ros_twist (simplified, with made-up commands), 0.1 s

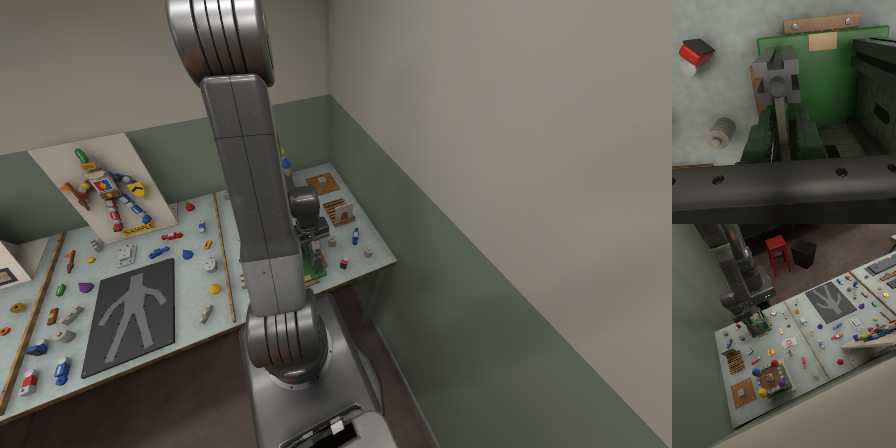R 334 -130 78, 0 0 -100, 1 100 0, 20. Base. Camera -99 -31 743, 58 -25 -77, -39 -92 0

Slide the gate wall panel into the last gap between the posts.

twist: {linear: {x: 0.004, y: -0.002, z: 0.037}, angular: {x: 0.00, y: 0.00, z: 0.00}}
gripper: {position: 0.020}
cmd_vel: {linear: {x: 0.000, y: 0.000}, angular: {z: 0.00}}
